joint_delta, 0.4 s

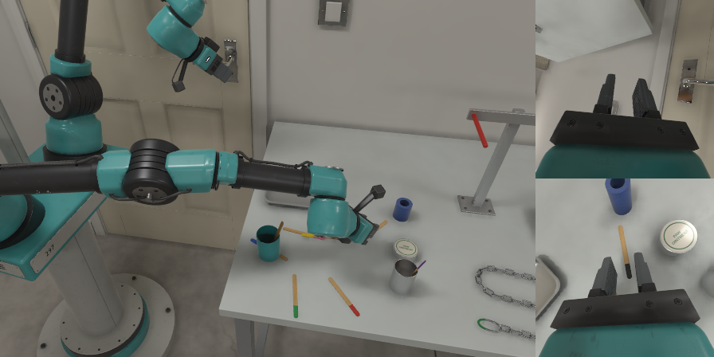R joints -16 83 27 23 38 121, 913 94 53, 45 63 -63, 82 -58 0, 30. L joints -8 4 123 104 -52 -75, 459 311 297, 48 48 -74, -77 64 -9, 30. Camera 884 -642 807, -22 72 -65, 96 30 0

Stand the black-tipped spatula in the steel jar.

R502512486501503497492
